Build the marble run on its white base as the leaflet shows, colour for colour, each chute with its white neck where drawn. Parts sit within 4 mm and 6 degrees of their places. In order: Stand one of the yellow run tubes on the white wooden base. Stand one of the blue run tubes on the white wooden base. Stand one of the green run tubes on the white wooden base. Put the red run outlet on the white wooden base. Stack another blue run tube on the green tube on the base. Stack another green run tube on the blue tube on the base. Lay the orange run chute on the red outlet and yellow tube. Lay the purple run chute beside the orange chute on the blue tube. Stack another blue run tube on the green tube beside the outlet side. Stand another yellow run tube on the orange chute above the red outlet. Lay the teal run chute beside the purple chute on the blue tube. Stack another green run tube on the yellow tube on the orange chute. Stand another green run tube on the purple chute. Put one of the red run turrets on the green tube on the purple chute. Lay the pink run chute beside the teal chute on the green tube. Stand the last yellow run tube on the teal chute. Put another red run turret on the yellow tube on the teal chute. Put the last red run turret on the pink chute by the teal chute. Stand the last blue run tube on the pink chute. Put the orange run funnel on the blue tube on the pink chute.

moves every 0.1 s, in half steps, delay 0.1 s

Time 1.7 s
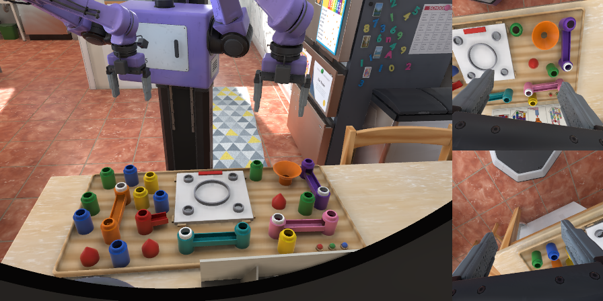C535 R428607477500600500598500479094e350529496 L531590423500600500598500479094e487507489

hold
B502500505
B508500517
B515500534
L503502497 B523501551
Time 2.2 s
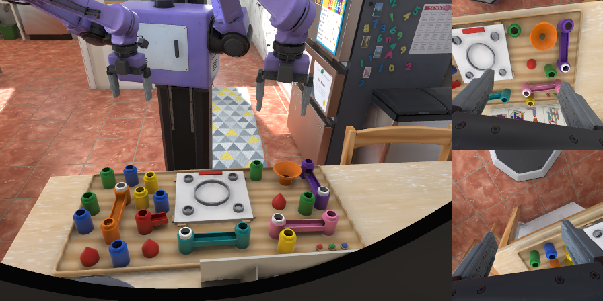C535 R430607474500600500599500483094e351529489 L535590425500600500599500483094e489507487

R504502495 B529502565
L504502500 B533502573
B534502575
B533502573
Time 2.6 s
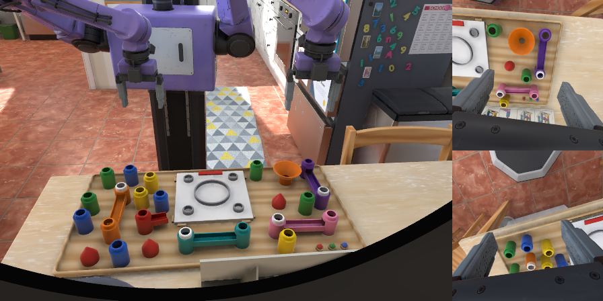C535 R443607458500600500600500502094e363529459 L556591430500600500600500502094e498506484

B530502569
B526502558
B520501543
R499498502 B512501524
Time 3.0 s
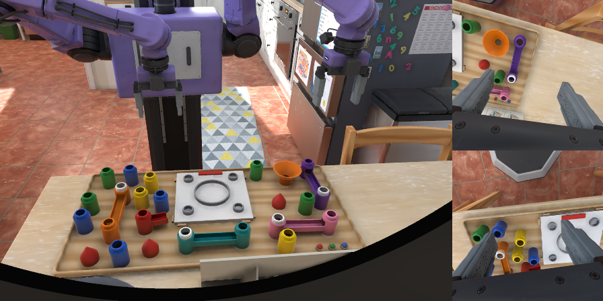C535 R457607448500600500598500518094e377529435 L573591438500600500598500519094e506506482

L497498500
R495498503 L494496500
hold
hold
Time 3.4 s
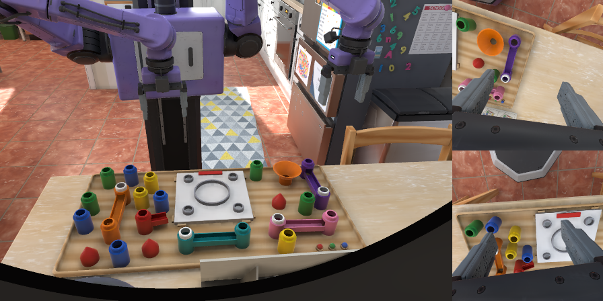C535 R457607447500600500598500520094e378529433 L573590439500600500598500520094e507507481

hold
hold
hold
hold
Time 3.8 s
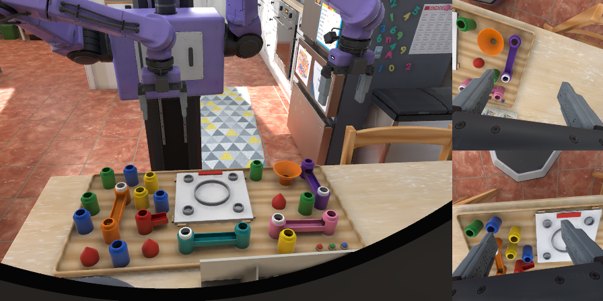C535 R458607447500600500598500520094e378529433 L574590439500600500598500520094e507507481

R490526481 B500500500
R483554459
R474584435
R469596423500500500460
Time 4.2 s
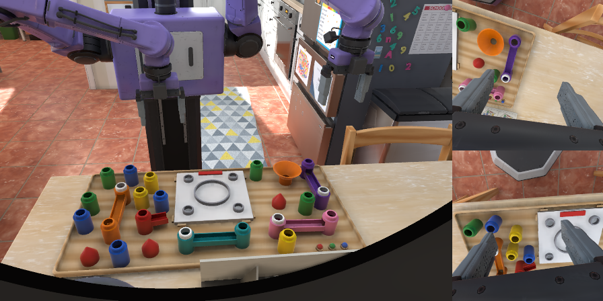C535 R455614441500600500598500520094e376532431 L574590439500600500598500520094e507507481

R468604419500500500460
R468602421497500500464
R471590430
R476574442
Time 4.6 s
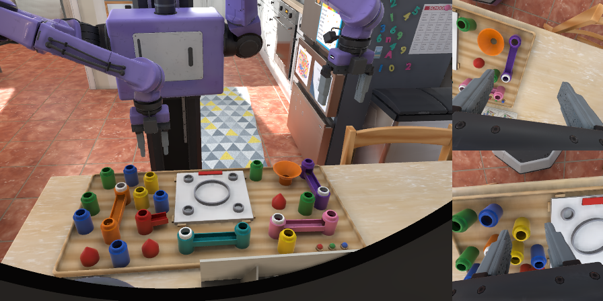C535 R450631428500600500598500520050e374541427 L574590439500600500598500520094e507507481

R485546463
hold
hold
hold
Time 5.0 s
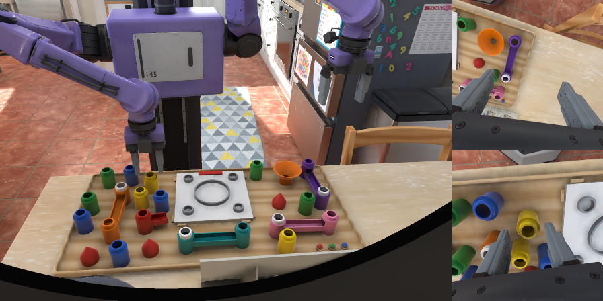C535 R448637423500600500598500520050e374543426 L574590439500600500598500520094e507507481

hold
R500500500
R500514500
R500536500
R500558500501500498500
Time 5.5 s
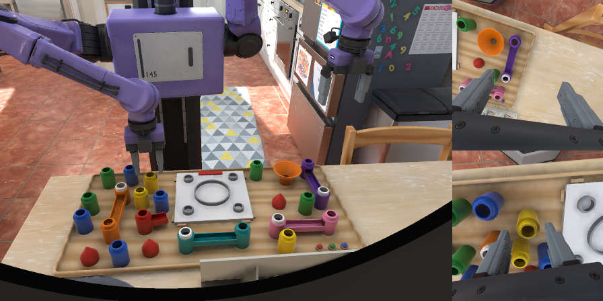C535 R448638424500600499598500520050e374544426 L574590439500600500598500520094e507507481

R500566500
R500556500
R500538500
R500518500500500500460
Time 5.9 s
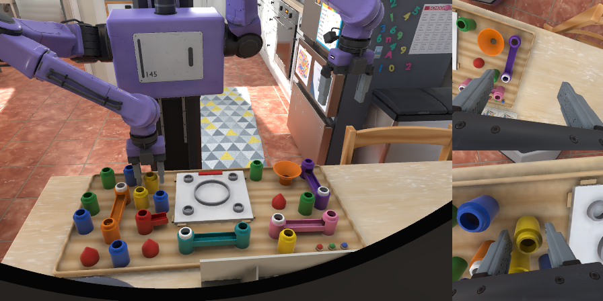C535 R448648423500600500598500520050e377549423 L574590439500600500598500520094e507507481

R500506500500500500460
R500498500500500500463
R500496500
R513484503
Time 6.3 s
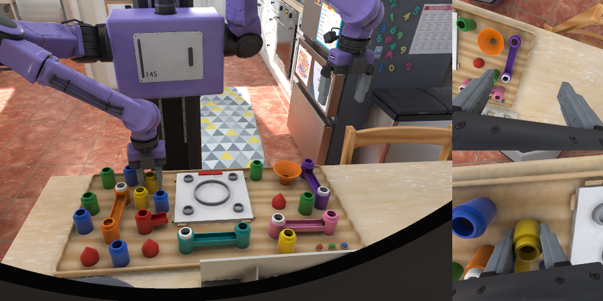C535 R448649423500600500598500520037e377550423 L574590439500600500598500520094e507507481

R536466508
R568454514
R598452519
R619462525
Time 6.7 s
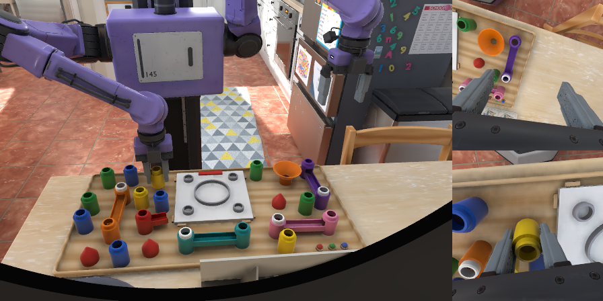C535 R457643425500600500598500520037e384547422 L573590439500600500598500520094e507507481

R632470528
R634478529
R637484529
R634490529
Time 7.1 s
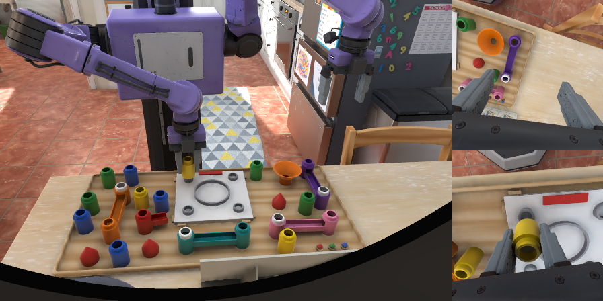C535 R480639430499600500598500520037e404548422 L574590439500600500598500520094e507507481

R635496528
R621506526
R602516520
R570520514
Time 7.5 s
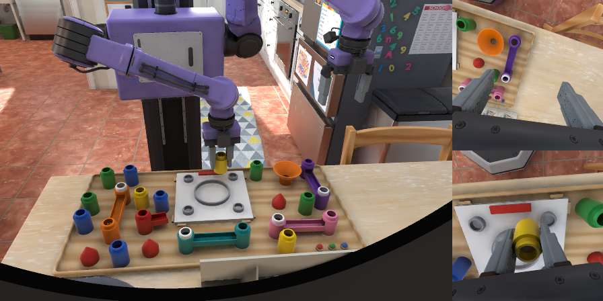C535 R501639434499600501598500520037e423553426 L574590439500600500598500520094e507507481

R539514507
hold
hold
hold
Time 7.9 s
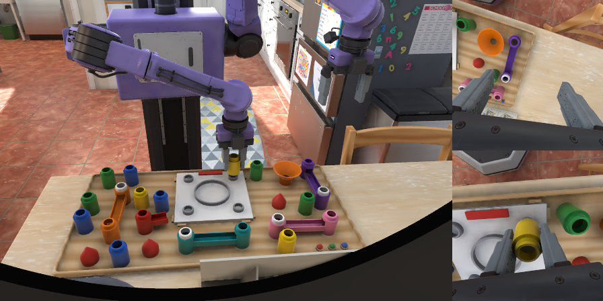C535 R506641435500600500598500520037e428555428 L574590439500600500598500520094e507507481

hold
R498514499
R497526497
R497534497
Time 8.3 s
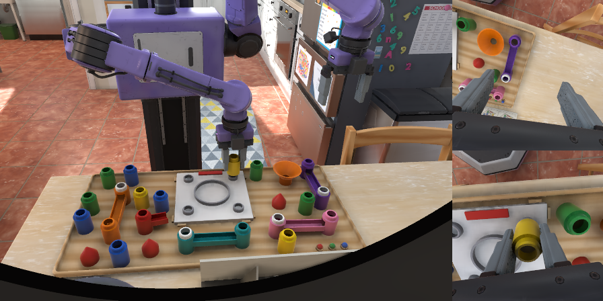C535 R506643435500600500598500520037e428556427 L574590439500600500598500520094e507507481

R498532499
R500524500
R500516500502500501513
R500506500
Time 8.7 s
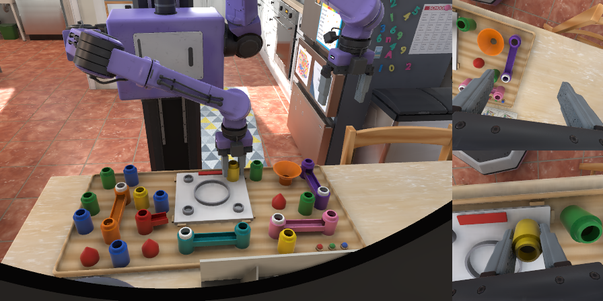C535 R505647434500600500598500520050e429559427 L574590439500600500598500520094e507506481

R500502500
R500496500
R500488500 L494500498
R500464500 L468506491500498500500
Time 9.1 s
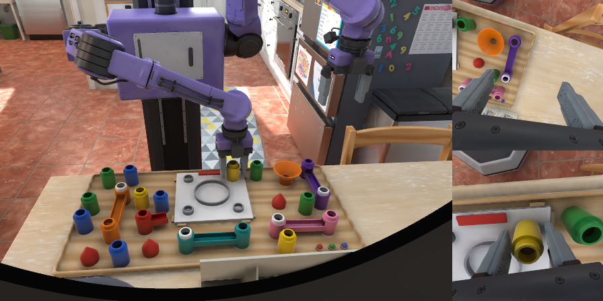C535 R506647434500600501598500520050e429559427 L574590439500600500598500520094e507507481

R500434500 L436514482500494500500e465500512
R498402499 L403520471500492500500e459492528
R491388498 L384524465500492500500e469486542
R461402487 L374526462500492500500e480484547
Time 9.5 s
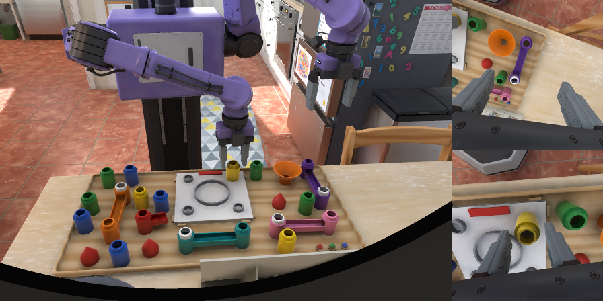C535 R505633434500600501598500520050e426551428 L560593435500600500597500524094e501506485

R426432472500502500500 L371530462500490500500e492484543
R395464459500504500500 L370532460499490502500e499486534
R381484451500506500500 L368532459499490502500e503490524
R375498449500506503500 L368532459499490502500e506494511
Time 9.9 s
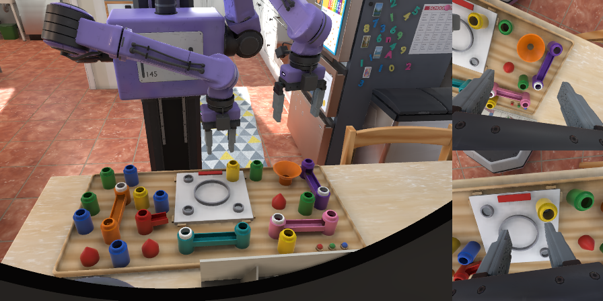C535 R491624429501600500598499518050e410544425 L538599428501600500596499529094e499504491

R376504450500506503500 L371534459499490502500e510498501
R375506452500506503500 L373534460499488502500e516500490
R375508452500506500500 L373538460500488503500e518504479
R373510450500506500500 L373538460500488503500e518510468
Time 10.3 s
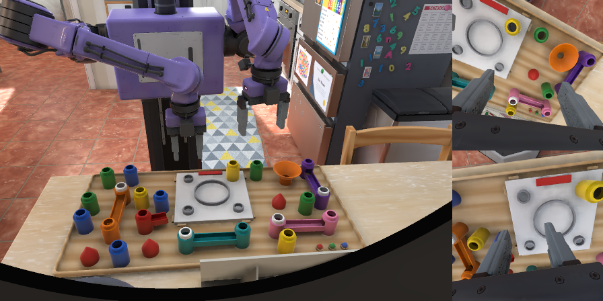C535 R470624421501600500599499515050e390542424 L517605422501600500594499535094e501504490

R382512453502506501500 L377536461499490502500e521512460
R417508467500504503500 L413526472499494502500e546508466
R456506483 L454514486e579502473
L490504496e606502482
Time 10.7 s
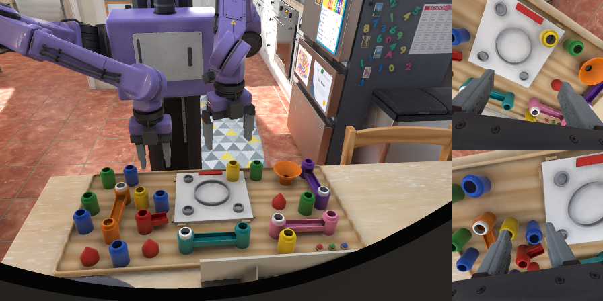C535 R454626414501600500599499512050e376542426 L500610417501600501592499539094e507505484

Le616508482
Le616516482
Le613526480
Le611536480
